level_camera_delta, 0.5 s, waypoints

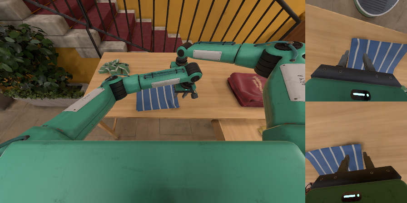R 169 542 557, -7 100 0, 100 7 6, 43. L 173 540 382, -7 100 5, -100 -6 -5, 45. Base. Head 0 57. Camera 1465, 0 84 54, 100 0 0

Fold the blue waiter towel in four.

R502558496500500500500 L502559499 B500500500 E500500
